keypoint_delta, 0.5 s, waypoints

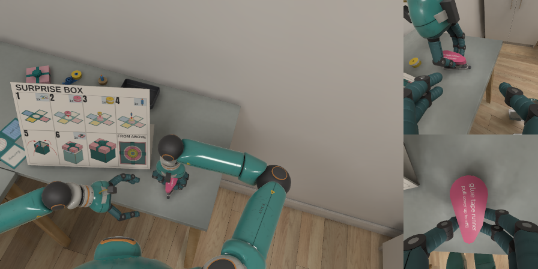R -25 1034 451, 0 100 -1, 99 0 -15, 27, tips 0 -23 145, 12 24 146, -12 19 146. L -134 979 376, 76 61 24, 14 21 -97, 85, tips 0 52 146, 12 -50 147, -12 -50 147. Base. Camera 1077, 6 85 53, 100 -8 0

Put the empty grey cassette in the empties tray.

R500477500515499498486499503t500533483i500472489m500474488 L500500500499499504501501496t500499500i500500500m500500500 B500500500
